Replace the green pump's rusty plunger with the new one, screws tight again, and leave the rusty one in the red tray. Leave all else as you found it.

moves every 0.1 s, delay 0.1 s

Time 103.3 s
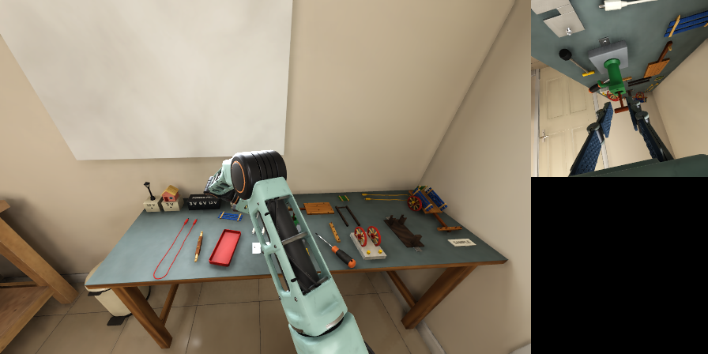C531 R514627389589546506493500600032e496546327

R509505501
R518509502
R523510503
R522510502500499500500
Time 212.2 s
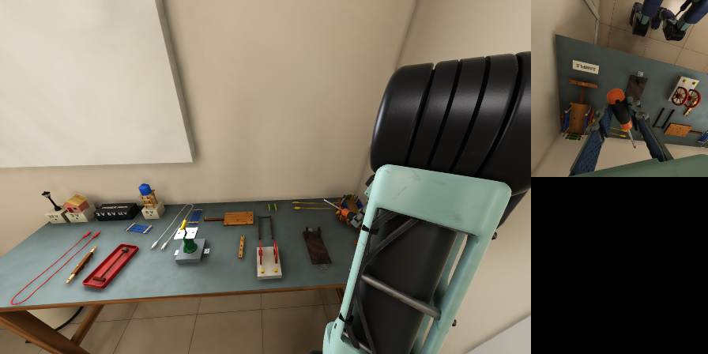C531 R580609361487597520417500445032e535511284

R490512542500481501500
R489526550500478500500
R489531550501477500500
R489534549502477500500
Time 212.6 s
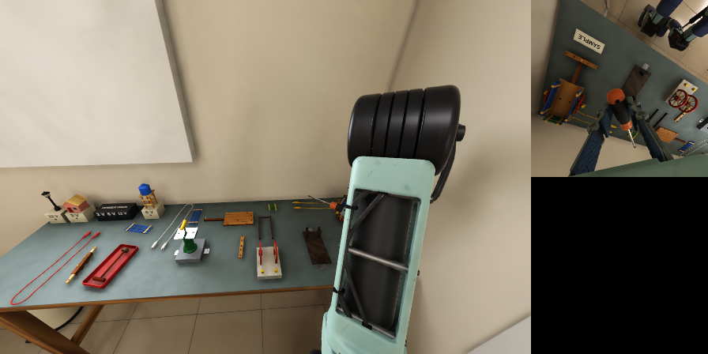C531 R576615379482597514436499423032e537517300

R489537548501478500500
R490539546501479500500
R490541545502479500500
R491543544502480500500
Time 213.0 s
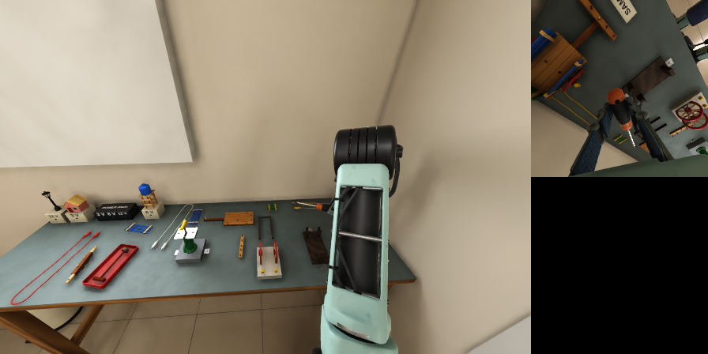C531 R571631400477597507465499406032e543533321

R491543542502481500500
R491541538501482500500
R493538532501485500500
R496533520502491500500
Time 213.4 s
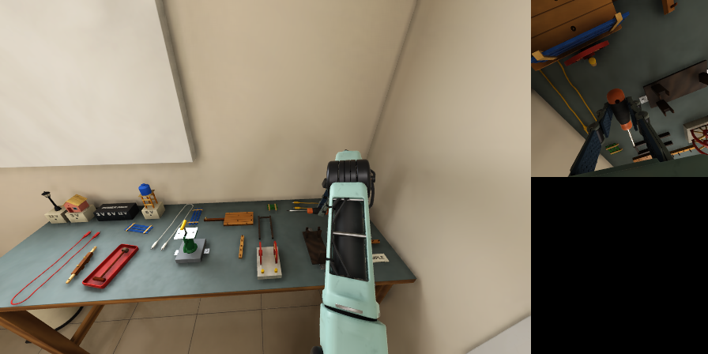C531 R566650417475597500493498400032e548556338

R499527509
R501518503
R501511500500500499516
R500506500
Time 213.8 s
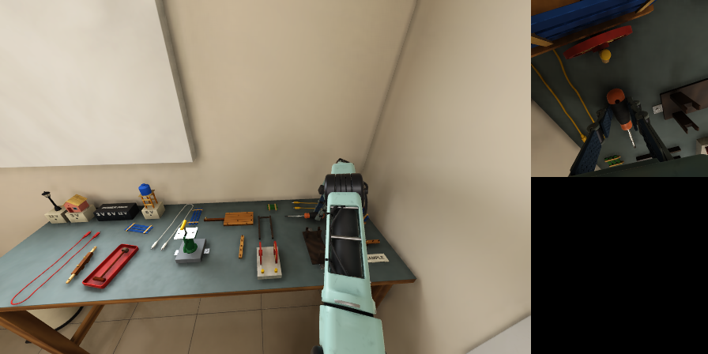C531 R566660421476597500498500400032e550568343

R500502500500500500500
hold
hold
hold
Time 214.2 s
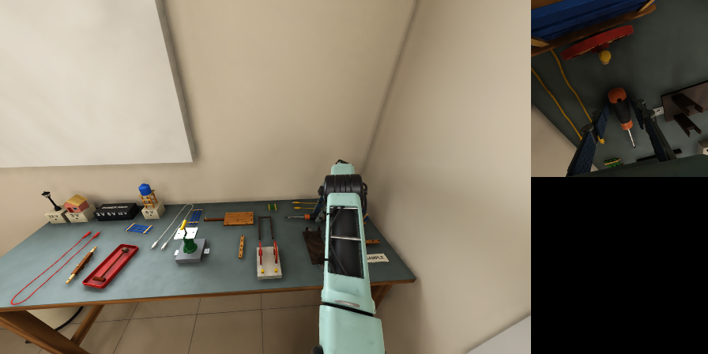C531 R566661421476597500498500400048e550569343

hold
R500487500
R500472500500500500532
R500460500
R500455500
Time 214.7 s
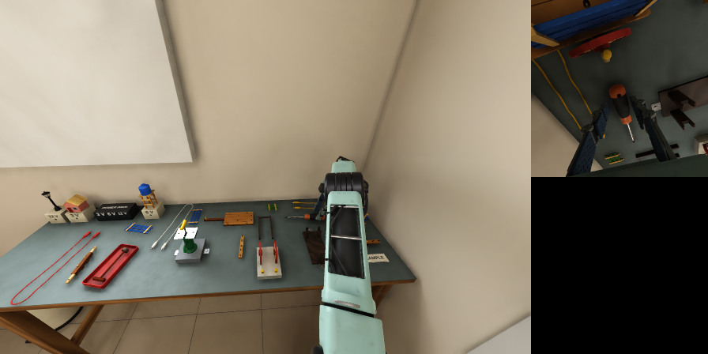C531 R566655421476597500498500400049e549566342

R500451500
R500451499
R500459499
R500470499
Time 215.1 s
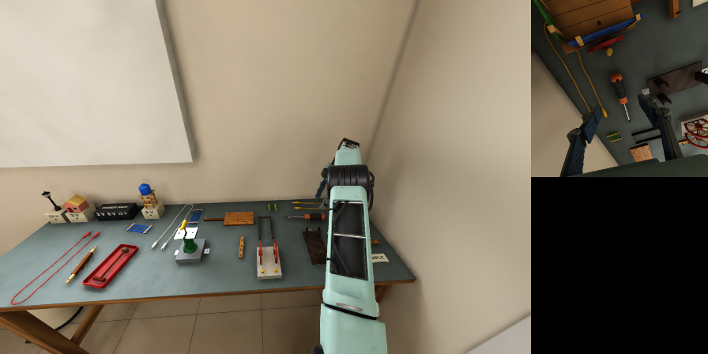C531 R566635421476597501498500400080e549559339

R500485500
R500496500
hold
hold
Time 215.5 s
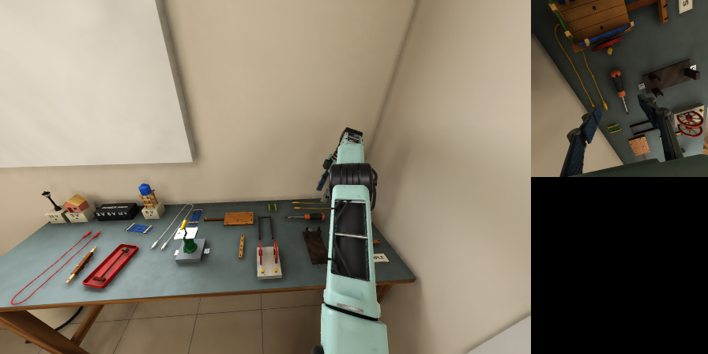C531 R566626421476597500498500400080e550559339

hold
hold
hold
hold
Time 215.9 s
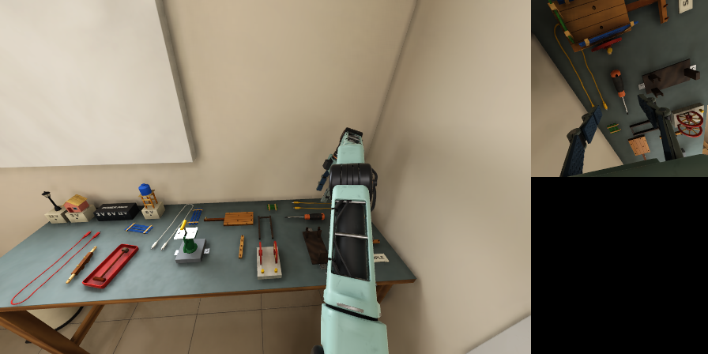C531 R566626421476597500498500400080e550559339

hold
hold
hold
hold
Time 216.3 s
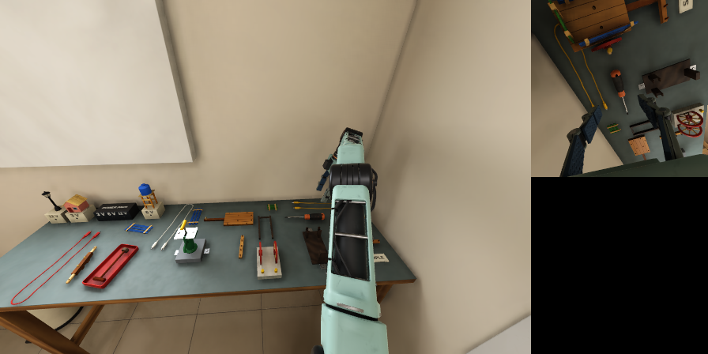C531 R566626421476597500498500400080e550559339

done
